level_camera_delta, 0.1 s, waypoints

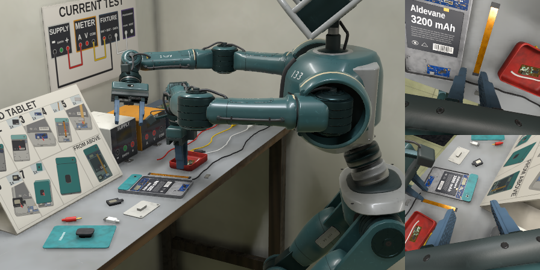R -235 551 1773, 1 69 -72, -98 -14 -14, 60. L -77 654 1676, 1 100 -1, 30 0 95, 22. Base. Camera 704, -1 32 95, 100 3 0

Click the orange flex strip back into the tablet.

R500500499500499501499 L499510511500500501500 B500500500
